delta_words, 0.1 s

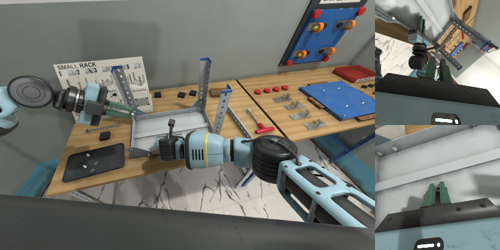R -86 556 406, -11 68 72, 99 -1 16, 12. L -194 312 329, 75 60 29, 37 -74 56, 12. Base. Head 5 49. Camera 575, 0 75 66, 100 0 0

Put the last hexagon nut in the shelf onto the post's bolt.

R right 1 up 12 away 4 tipaway 2 tipright 1 close 12 L close 12 B500500500 E500500
